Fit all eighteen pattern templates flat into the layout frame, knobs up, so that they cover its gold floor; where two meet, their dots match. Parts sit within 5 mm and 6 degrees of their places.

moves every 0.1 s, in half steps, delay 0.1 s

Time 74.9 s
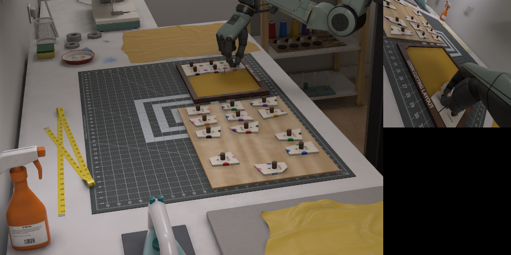C526 R527688772500600500422500437000t520544648i522571649m508554575r487552567e615646745

hold
Rt501504499i501497499
Rt500501500i500499500
Rt500499500i500501500
hold
Rt500499500i500501500
Rt500499500
Rt500494500i499505500m500500501r500500501
Rt500491500i499508500m500500502r500498505
Rm500499508r500498506
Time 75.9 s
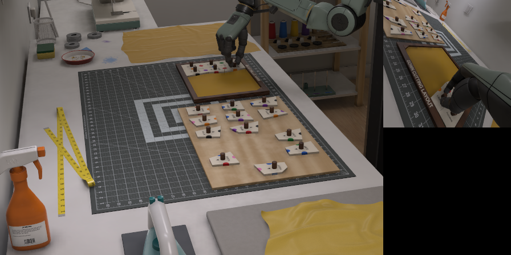C526 R527688772500600500422500437008t520538648i521576650m508553576r487552568e615646745

Ri499503500m500499506r500499506
Rt500498500m500499509r500499507
Rr500499506
Rt500499501m499500506r500498505
hold
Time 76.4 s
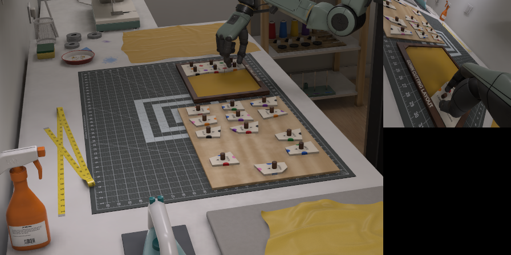C526 R527688772500600500422500437013t520533648i520580650m508552586r487549578e615646745

hold
R500490500m500501501
R500478500500498500500i500500501
R502472493
R504472483m500500501
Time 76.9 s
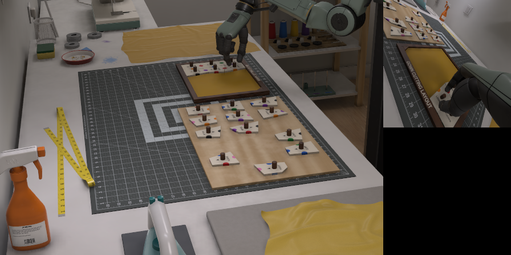C526 R527684772500600500423500436015t520532649i520580651m508553589r487548579e614646745

R507472466500496500500
R511474450500494500500t500501499i500497499
R515482427500492500500t500502500
R520490406500490500500
R522496391499490499500
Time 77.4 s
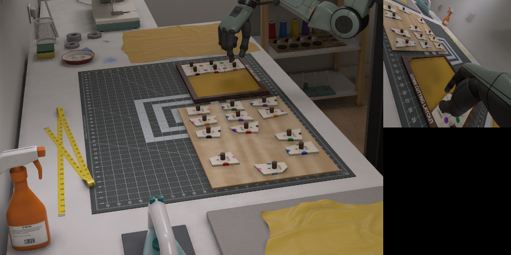C526 R530678755499600501427500432012t520534649i521578650m508552590r487548579e620648738

R524498381499488499500
R525500379500486500500
R525502379499488501500
R525500377497488500500
R525500377497486500500
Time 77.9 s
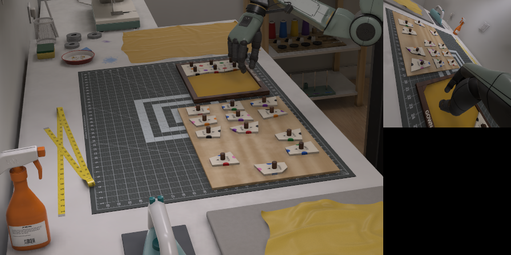C526 R537678725500600501434501425011t520534649i521578650m508552590r487548579e631650729

R524500378497486500500
R524502378497488500500
R524500378497488500500
R525500377496488501500
R525500377496488501500
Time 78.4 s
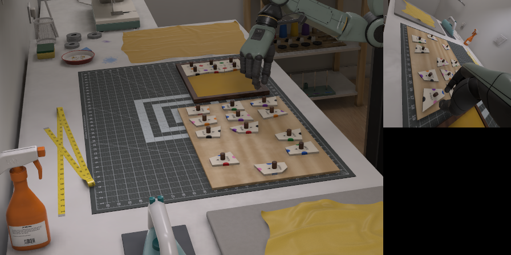C526 R543678691500600502444501417011t520534649i521578650m508552590r487548579e636651727

R524500378497486500500
R523500376497486500500
R523500376497488500500
R521500386497490500500
R519500399496490501500
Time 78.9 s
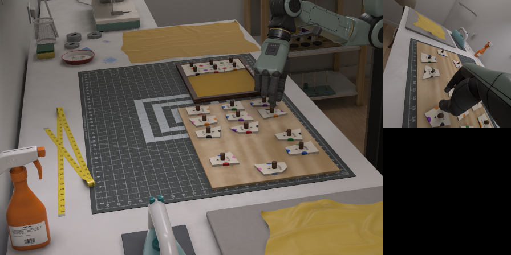C526 R551678655500600502455502411011t520534649i521578650m508552590r487548579e630650723

R517502417496490501500
R513508434497492500500
R508512452
R504514466497498500500
R502514479499498501500
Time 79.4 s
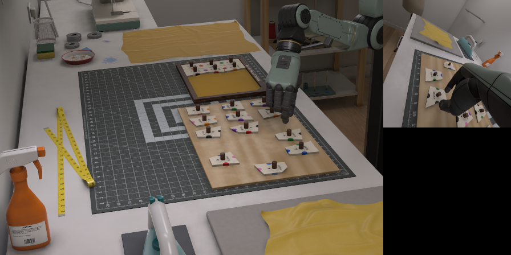C526 R554681638500600500461500408011t520534649i521578650m508552590r487548579e626650718

R501510489
R500506497
R500502500
hold
hold
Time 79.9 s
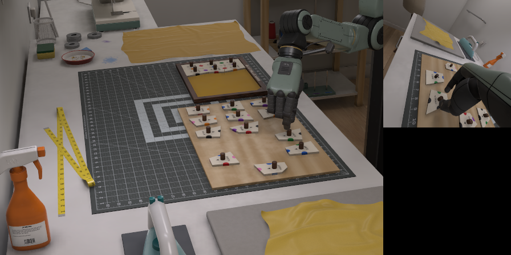C526 R555682636500600500461500408011t520534649i521578650m508552590r487548579e626650717

R500510500
R500522500t500502500
R500524500
R500520500t500505498i501496499m500500498r500500499
R500512500t500502500i500500501m500501500r500500501
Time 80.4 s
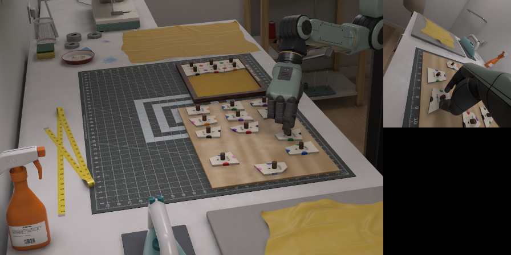C526 R554687636500600500461500408009t520537649i521577650m508552589r487548579e627650718

R500508500t499503500i500497501m500500501
Ri500498501m500500501r500500501
Rt500502499i500496499r500500499
Rt501507498i501492498m500500497r500500497
Rt500502500i500496500m500500499r500501500
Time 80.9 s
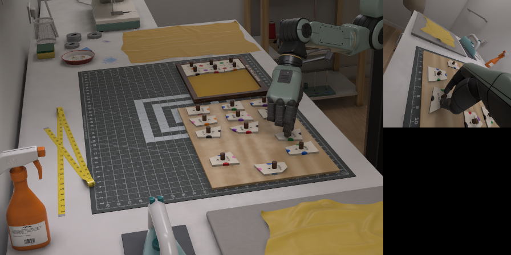C526 R554688636500600500461500408002t520541648i521572650m508552589r487548579e627650718

Rt500502501i500497501m500500501r500500501
Rt500498500i500501500m500500501r500500501
Rt501503499i501496498m500500499r500500498
Rt501507497i502493496m500500496r500500496
hold
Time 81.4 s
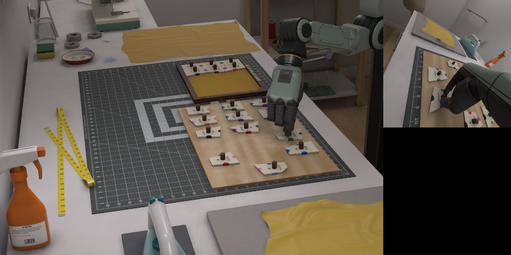C526 R554688636500600500461500408000t520542648i522569649m508553587r487548577e627650718

Rt501508498i501493498m500500496r500500496
Rt500507498m500500496r500500497
Rm500500496r500500497
Rm500500496r500501497
Rt501507498m500500496r500501497
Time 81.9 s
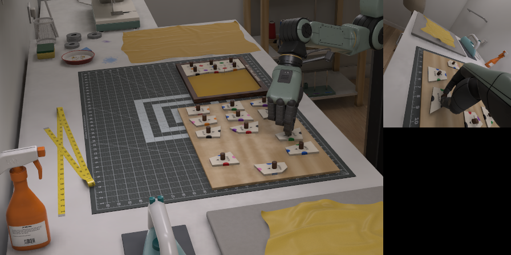C526 R554688636500600500461500408000t520543648i522569649m508553581r487549572e627650718

R500494500
R500486503m500500497r500501497
R498476507m500501497
R492468515
R482468530m500501498r500501498
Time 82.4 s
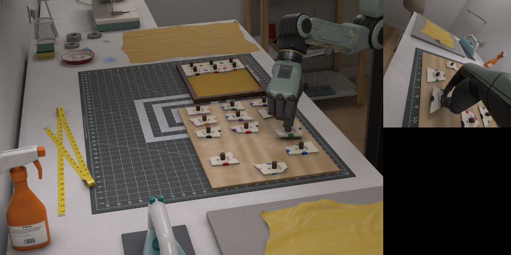C526 R553682639499600500461500408000t520543648i522569649m508554576r487550569e627650718

R474474548
R464482568
R455488587
R447494602501502499500
R442500612
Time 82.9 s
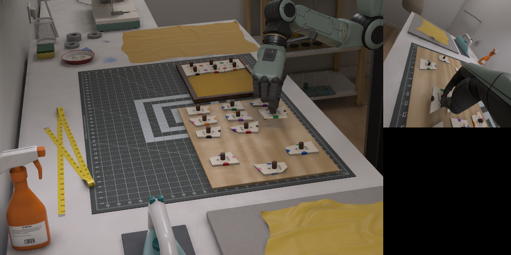C526 R543678659500600499460499408000t520543648i522569649m508554576r487551567e625650721

R440502615
R438502616
R439500618503502500500
R441500616
R440500615501502499500
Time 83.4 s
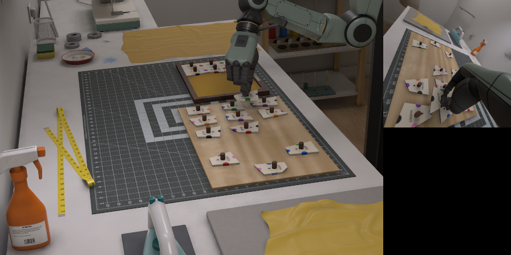C526 R525678694500600499459499409000t520543648i522569649m508554576r487551567e616648726

R438500616
R438500616503502500500
R440500615
R440500615503502500500
R441500616
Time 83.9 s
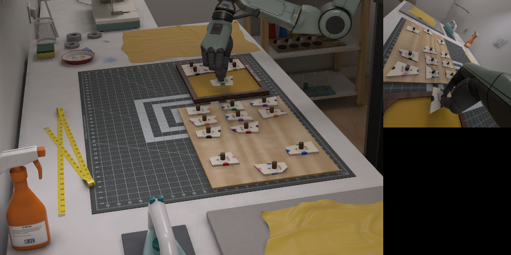C526 R510679723500600499458499409000t520543648i522569649m508554576r487551567e599643736

R446500607
R450500594501502501500
R460504577
R469510561
R477520543
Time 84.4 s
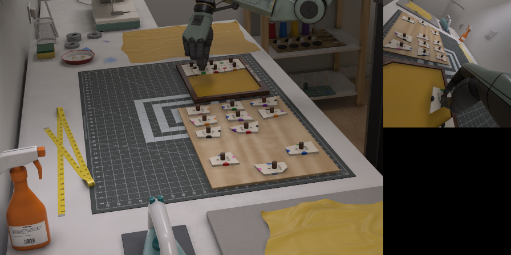C526 R498680747500600499457499410000t520543648i522569649m508554576r487551567e586634747

R483526529t502507498r500501500
R492524518
R495516510
R498510504
hold
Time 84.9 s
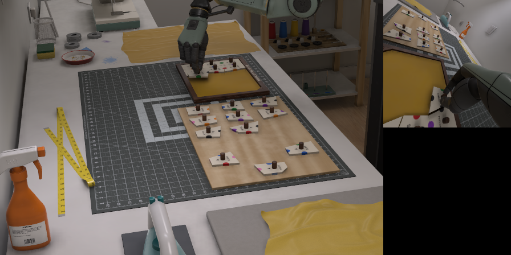C526 R495685752500600500457500410000t520543648i522569649m508554576r487552567e583631750

R501500499
hold
hold
hold
R499502499
R499504499
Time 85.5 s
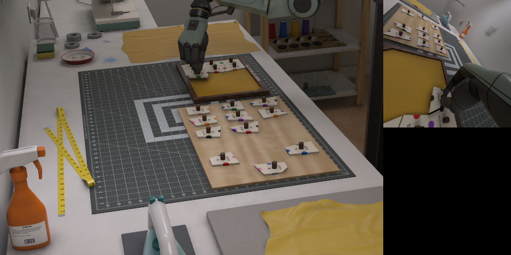C526 R495686752500600500457500410000t520543648i522569649m508554576r487552567e583631750

R500506500500498500500
R500510500
R500510500
R500508500
R499504501
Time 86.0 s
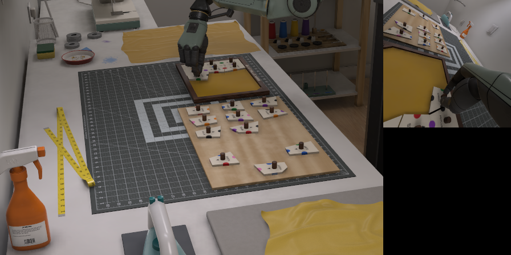C526 R495688752500600500458500409000t520543648i522569649m508554576r487552567e583631750

R497502506
hold
R499500501
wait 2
Rt500504499i500497499
Rt499500500i500501500
Rt500499500
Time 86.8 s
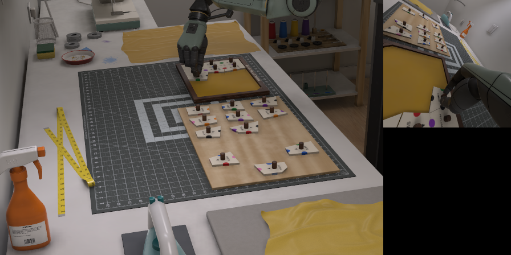C526 R494688753500600500458500409002t520541648i522571650m508554576r487552567e582631750

hold
Rt500499500i500501500
Rt500499500
Rt500495500i499506500m500500501r500500501
Rt500492500i499507500m500500502r500498505
Ri499507500m500498508r500499506
Rt499495501m500499505r500499506
Rm500499509r500499506
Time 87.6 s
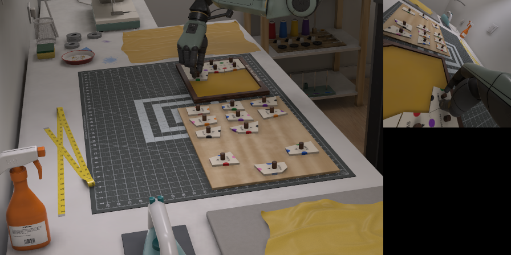C526 R494688753500600500458500409013t520534648i521579650m508553580r487551572e582631750

Rr500499505
Rm500500506r500498505
Ri499500501
Rm500500502
hold
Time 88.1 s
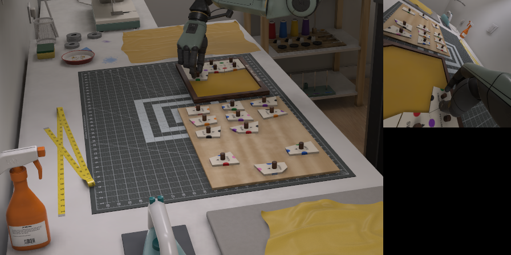C526 R494688753500600500458500409015t519532649i520580651m508552589r487548579e582631750

hold
R500490500
R501478499
R502472493500498500500
R505472485500496500500
R510472469500492500500
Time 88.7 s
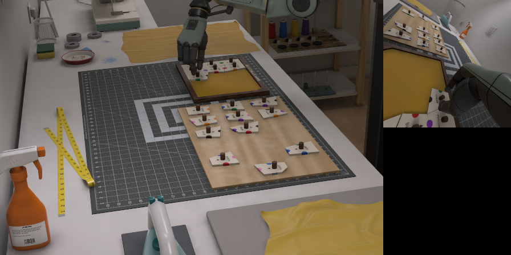C526 R495683751499600500459500409015t519532649i520580651m508552589r487548579e582631749

R516474453501488499500t500503500i500498500
R523482430500484497500
R528490412499480499500t500502500
R533496397500478500500
R535498387500474500500
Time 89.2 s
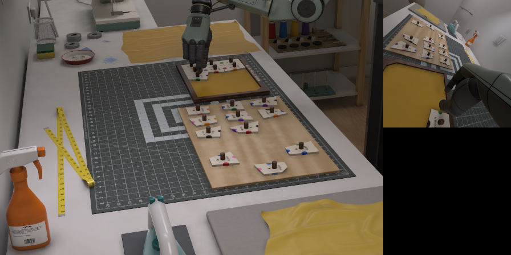C526 R501678730499600501475501403011t519535649i520578651m508552589r487548579e586636740

R538500384499474499500
R536500386499474499500
R536500386497474500500
R535500384497474500500
R538500384499472499500
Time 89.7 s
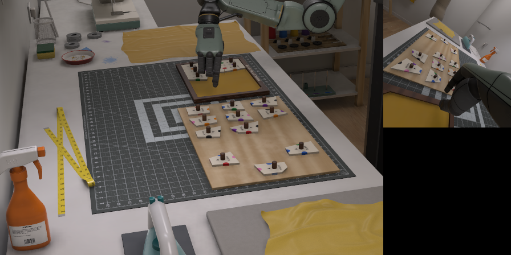C526 R511678698499600501500501400011t519535649i520578651m508552589r487548579e591639728

R538500384499472499500
R535500384497474500500
R535500387497474500500
R533500394499476499500
R530500405499480499500
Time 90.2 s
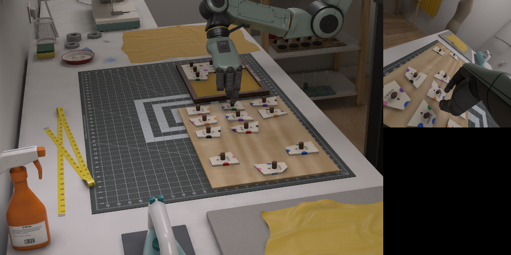C526 R521678670500600501523501403011t519535649i520578651m508552589r487548579e591638715

R525502423497484500500
R518506440497486500500
R513510455497490500500
R509514468497492500500
R505514482
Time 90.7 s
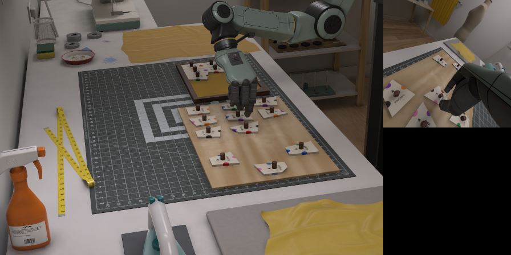C526 R526680652500600500536500407011t519535649i520578651m508552589r487548579e590636708

R503510492500498500500
R503506497
hold
R500500500
hold
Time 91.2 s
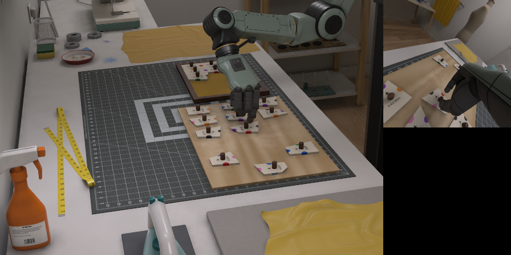C526 R527682650500600500538500407011t519535649i520578651m508552589r487548579e590636708

R499502501
R499510501
R499518501t500502500i500497500
R500522500t500503499i501495499
R500520500t500507498i501491498m500500498r500500498
R500514500t500502500i500497500m500500501r500500501
